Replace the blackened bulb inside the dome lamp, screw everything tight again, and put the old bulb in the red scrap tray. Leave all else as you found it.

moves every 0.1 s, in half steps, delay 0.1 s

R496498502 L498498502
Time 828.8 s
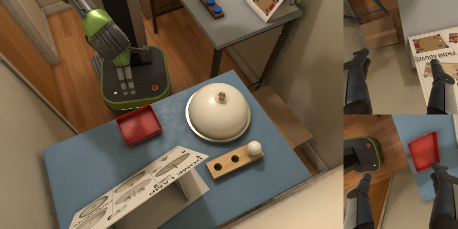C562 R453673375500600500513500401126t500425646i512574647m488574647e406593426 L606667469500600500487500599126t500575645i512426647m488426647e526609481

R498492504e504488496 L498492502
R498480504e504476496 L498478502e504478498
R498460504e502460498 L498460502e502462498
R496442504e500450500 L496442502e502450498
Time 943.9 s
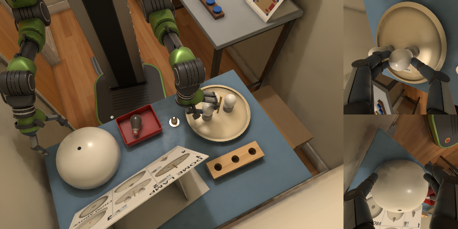C562 R385702331522597492533501594099t500441646i512558647m488558647e361656436 L521701356557582503418557495039t500529644i512472646m488473646e477653436

L503500516502658500500
L507500514500658498500
L508500512500658498500
L508500510500660498500
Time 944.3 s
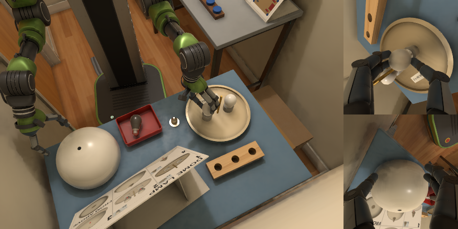C562 R385702331522597492533501594099t500441646i512558647m488558647e361656436 L522701357539582458443557559038t500528644i512472646m488473646e475655447

L510500508500660498500
L510500504500660498500
L510500502500652498500
L506500502500610498500
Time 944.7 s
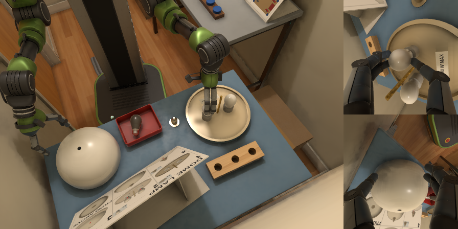C562 R385702331522597491533501594099t500441646i512558647m488558647e361656436 L523701357493582443508557582038t500528644i512472646m488473646e477655448

L502500504500564498500
hold
hold
hold
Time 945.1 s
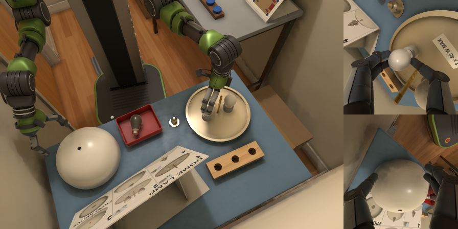C562 R385702330522597492533501594099t500441646i512558647m488558647e361656436 L523702357473582450539557573038t500528644i512472646m488473646e481654443

hold
L496498504t500480494i500517495m500516495
Lt500493499i500506499m500506499
L496498504498498502500t500501500i500499500m500499500
L496498504498490502500t500502500i500498500m500498500
L492498504498450500500t500503500i500498500m500497500
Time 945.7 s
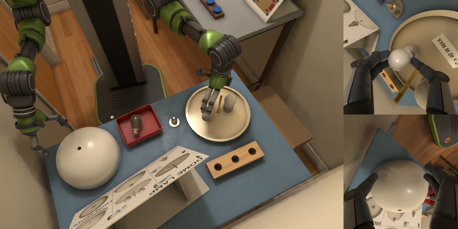C562 R385702331522597492533501594099t500441646i512558647m488558647e361656436 L523702358473582450539557573042t500529645i512470647m488471647e481654443

L488498502500404500500t500504500i500497500m500497500
L486498503500368500500t500506501i500496500m500496500
L484498503500350500500t500506501i500497500
L486498501500344500500t500503501
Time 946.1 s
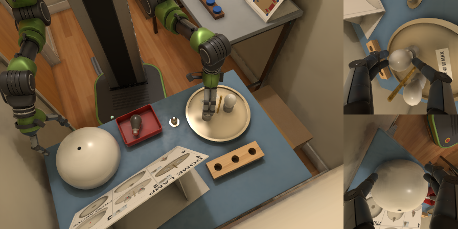C562 R385702331522597491533501594099t500441646i512558647m488558647e361656436 L522701357501582443499557582050t500534645i512466647m488467647e477655447

L488498498500342500500m500499500
L490498496498342500500
L490500494498342500500
L492500494498340500500
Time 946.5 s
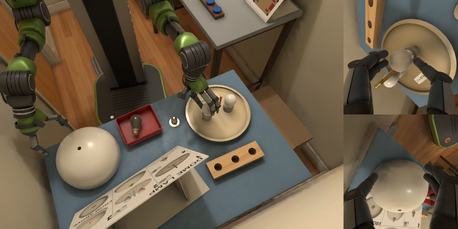C562 R385702331522597492533501594099t500441646i512558647m488558647e361656436 L521701357544582463438558553053t500536646i512466647m488466647e474655448

L494498492498340502500
L496498492500340502500
L498498490500340502500
L502498490500340502500
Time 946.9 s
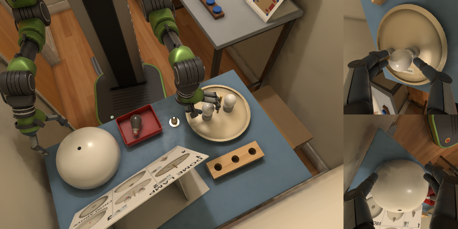C562 R385702331522597491533501594099t500441646i512558647m488558647e361656436 L521701356557582510420558486053t500536646i512466647m488466647e477653437

L504498492498340500500
L508498494498342500500
L508498496498350500500
L506498496498390500500
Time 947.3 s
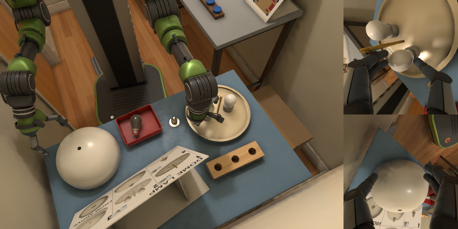C562 R385702330522597492533501594099t500441646i512558647m488558647e361656436 L522702356529582550459558429053t500536646i512466647m488466647e482648423

L502498498498436500500
hold
hold
hold
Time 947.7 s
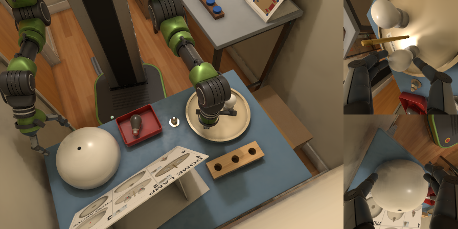C562 R385702331522597491533501594099t500441646i512558647m488558647e361656436 L522702355508582557488557419053t500536646i512466647m488466647e486645418

hold
Lt500496500i500504500m500504500
Lt500489500i500511500m500511500
Lt500493499i500506499m500506499
Lt500499500i500503500m500503500
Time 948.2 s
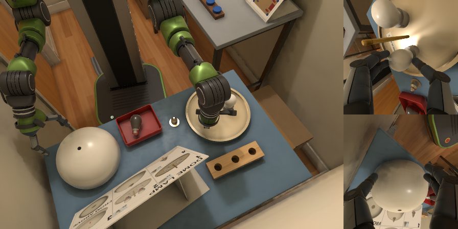C562 R385702331522597492533501594099t500441646i512558647m488558647e361656436 L522702355508582556488557419043t500531646i512471647m488471647e486645418

L498498502500508500500t500493498i500505499m500504499
L494498504500548500500t500482495i500513497m500513497
L492498506500596500500t500472490i500521494m500520494
L488498508500632500500t500471489i500522493m500521493
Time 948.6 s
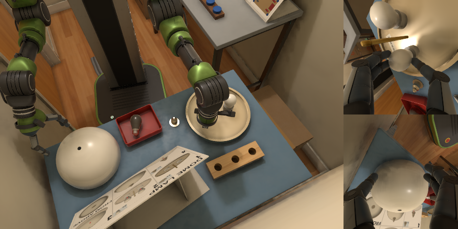C562 R385702331522597492533501594099t500441646i512558647m488558647e361656436 L522702355515582555478557421040t500530645i512472647m488473646e486645419

L488498510500650500500i500522493m500521493
L490498512500656500500
L492498512502658498500
L497498514502658498500
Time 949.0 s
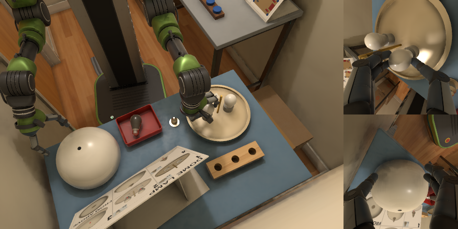C562 R385702331522597492533501594099t500441646i512558647m488558647e361656437 L521702356550582527428557460038t500529645i512473647m488474646e480650429

L499498514502658498500
L501498514500658500500
L504498512500658500500
L506498512500658498500
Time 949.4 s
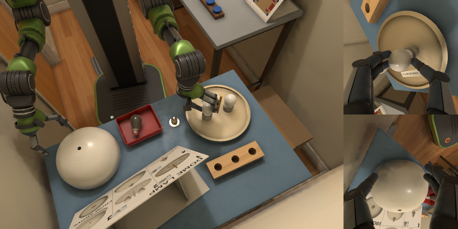C562 R385702331522597492533501594099t500441646i512558647m488558647e361656436 L521702357553582479423557529038t500529645i512473647m488474646e475654443

L508498510500660498500
L508498506500660498500
L510498504500660498500
L510498502500660498500
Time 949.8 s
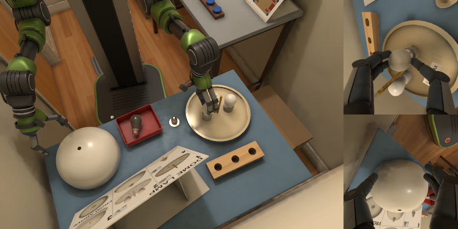C562 R385702331522597491533501594099t500441646i512558647m488558647e361656436 L522702357518582446473557578038t500529645i512473647m488474646e475655449

L510498502500652498500
L506498502498610498500
L502498502498564498500
hold
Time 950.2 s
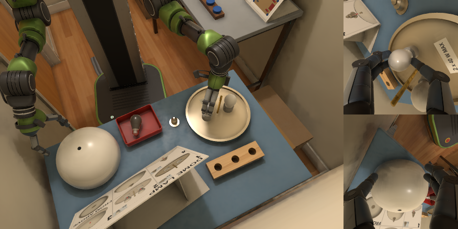C562 R385702330522597492533501594099t500441646i512558647m488558647e361656436 L523702357476582448533557575038t500528644i512473647m488474646e480654444

hold
hold
hold
hold
Lt500480494i500517495m500516496
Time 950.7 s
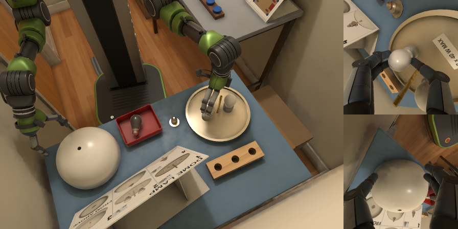C562 R385702331522597492533501594099t500441646i512558647m488558647e361656436 L523702357473582450539557573039t500529644i512473647m488473646e481654443

Lt500493499i500506499m500506499
L498498502498498500500t500501500i500499500m500499500
L498498502498490500500t500502500i500498500m500498500
L494498502498450500500t500503500i500497500m500497500
L490498502500406500500t500504500i500496500m500497500
L486496503500370500500t500505501i500495500m500495500
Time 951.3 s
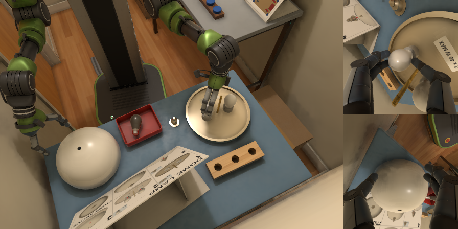C562 R385702331522597492533501594099t500441646i512558647m488558647e361656436 L523702357480582446529557577045t500532645i512470647m488470647e480654444

L486496503500352500500t500505501
L486496503498344500500i500498500
L488498500498340500500t500501500
L490500498500340502500t500499500
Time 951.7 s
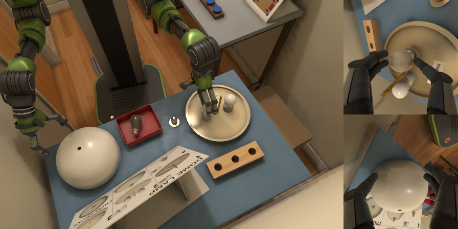C562 R385702331522597491533501594099t500441646i512558647m488558647e361656436 L521702357525582448466558574054t500537646i512466647m488466647e475655449

L492498494500340502500
L494498494500340502500
L494498492498340500500
L496498492498340500500
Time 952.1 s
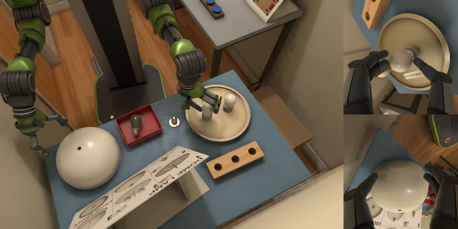C562 R385702331522597492533501594099t500441646i512558647m488558647e361656436 L522702356556582485421557521053t500536646i512466647m488466647e475654443

L498498490498340500500
L502498490498340502500
L504498492498342502500
L506498494500342502500
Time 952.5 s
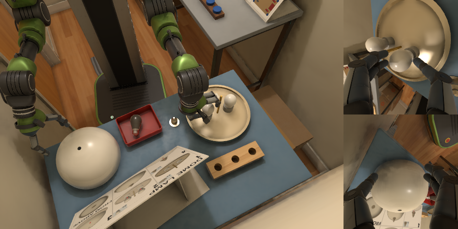C562 R385702331522597491533501594099t500441646i512558647m488558647e361656436 L522702356547582533433558453053t500536646i512466647m488466647e479651429

L508498496500350500500
L506498496500390500500
L502498498498436500500
hold
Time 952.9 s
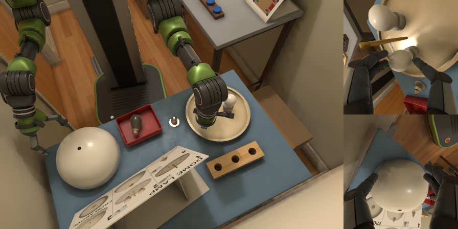C562 R385702330522597492533501594099t500441646i512558647m488558647e361656436 L522702355512582557483558420053t500536646i512466647m488466647e486645419

hold
hold
hold
Lt500496500i500505500m500504500
Lt500489500i500511500m500511500
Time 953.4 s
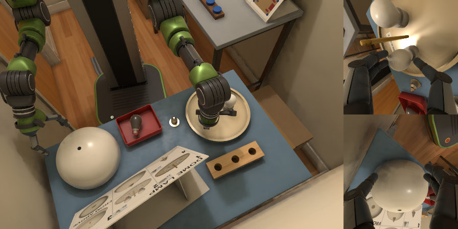C562 R385702331522597492533501594099t500441646i512558647m488558647e361656436 L522702355508582557488557419053t500536646i512466647m488466647e487645418

Lt500493499i500506499m500506499
Lt500498500i500503500m500503500
Lt500492498i500507498m500506498
Lt500481494i500515496m500514496
Lt500471489i500522493m500522493
Li500522493
L498496502500508500500i500523493m500521494
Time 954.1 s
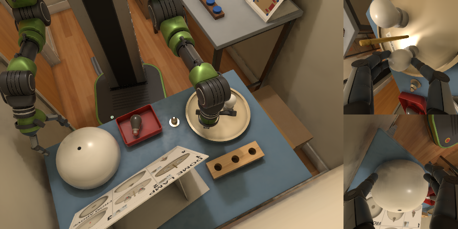C562 R385702331522597492533501594099t500441646i512558647m488558647e361656436 L522702355508582556488557419039t500529645i512472647m488473646e486645418

L496496504500548498500
L492498506500594498500
L490498508502632498500i500522493
L488498510502650500500
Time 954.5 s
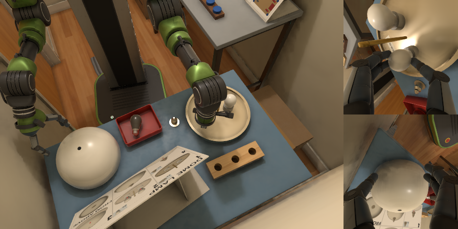C562 R385702330522597492533501594099t500441646i512558647m488558647e361656436 L522702355519582553472557423038t500528645i512473646m488473646e484646420

L490498512502656500500
L493498514502658500500
L497498514502658500500
L499498514502660500500
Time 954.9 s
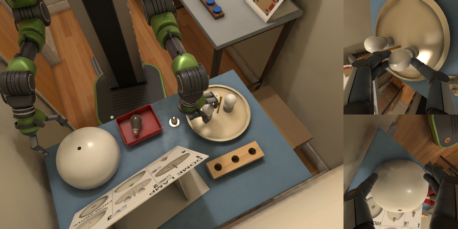C562 R385702331522597492533501594099t500441646i512558647m488558647e361656436 L521702356553582522424557468038t500529644i512473647m488473646e478651432

L503498514500658498500
L505498514500658498500
L506498512500658498500
L508498510500660498500
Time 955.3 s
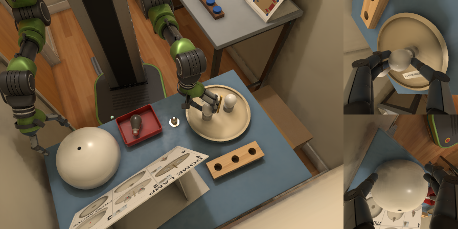C562 R385702331522597492533501594099t500441646i512558647m488558647e361656436 L521702357550582473427557538038t500528644i512473647m488473646e475655446

L510498508500660498500
L510498506500660498500
L510498502500658498500
L510498502500650498500
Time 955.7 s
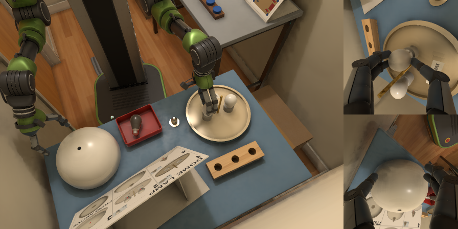C562 R385702331522597491533501594099t500441646i512558647m488558647e361656436 L522703357512582444482557580038t500528644i512473647m488473646e476655449

L506498502498610498500
L504498502498564498500
hold
hold
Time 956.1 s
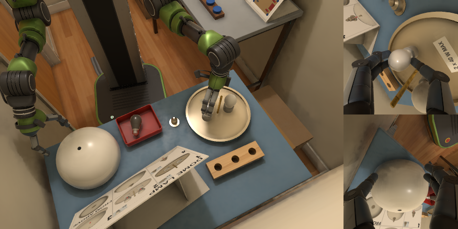C562 R385702330522597492533501594099t500441646i512558647m488558647e361656436 L523703357475582449535557574038t500528644i512472647m488473646e481654443

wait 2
Lt500480494i500517495m500516495
Lt500493499i500506499m500506499
Lt500501500i500499500m500499500
L496498502498490500500t500502500i500498500m500498500
L492498502498450500500t500503500i500497500m500497500
